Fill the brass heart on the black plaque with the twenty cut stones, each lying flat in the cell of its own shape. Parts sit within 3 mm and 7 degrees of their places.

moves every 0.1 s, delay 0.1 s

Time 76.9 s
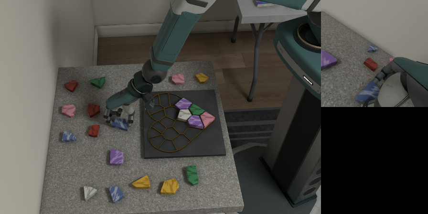C550 R464761451499599488400499503027t515517624i515574625m507543571e533632464

R501501496517475503500m500500497
R502502496517475504500
R503502496517475506500m500500497
R503502497517476508500
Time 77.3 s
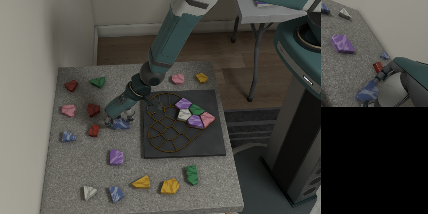C550 R464761450495599513406500467026t515518624i515574625m507544567e533632462

R504502497517476510500m500500497
R504503497516478512500
R504503498514482512500
R503501499511486510500m500501499
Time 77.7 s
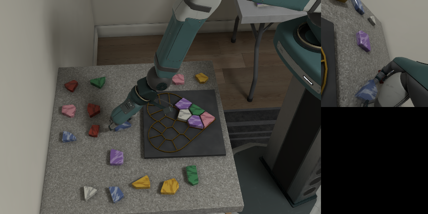C550 R464761449474591532422500437026t515518624i515574625m507544564e534632460

R501493500507492506500
R503484500
R516474497501498498500
R533471494501497495500
